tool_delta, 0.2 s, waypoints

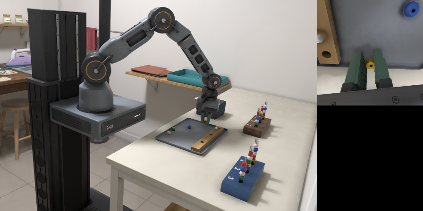R 251 439 1146, -1 100 0, -95 -1 32, 15. Base. Camera 477, 3 32 95, 100 -8 0

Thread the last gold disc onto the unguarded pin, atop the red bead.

R528488481500500491495 B500500500
